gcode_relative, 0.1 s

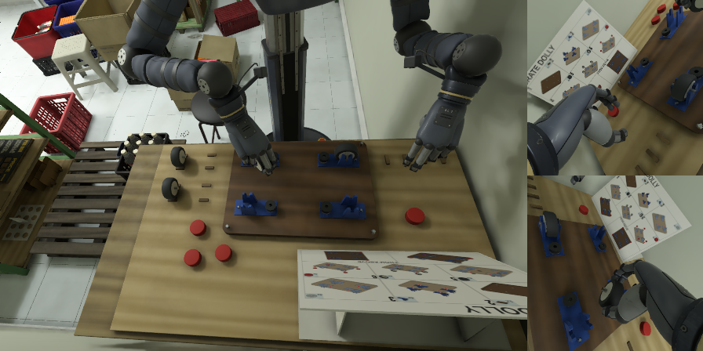R 417 -223 984, -1 -1 -100, 93 37 -1, 55, tips 15 12 125, 25 82 125, 6 82 125, -10 43 56, -22 42 51. L 526 129 993, 0 0 -100, -73 69 0, 46, tips 16 -16 124, 24 -77 126, 6 -78 126, -10 -40 66, -21 -39 60. Camera 801 -253 1548, -51 4 -86, 25 96 -11

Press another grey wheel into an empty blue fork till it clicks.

T1 G91 G1 X11.3 Y14.4 Z0.7 A0.3 B0.0 C3.8 S40.5
T2 G91 G1 X0.0 Y0.0 Z0.0 A0.0 B0.0 C0.0 S46.5
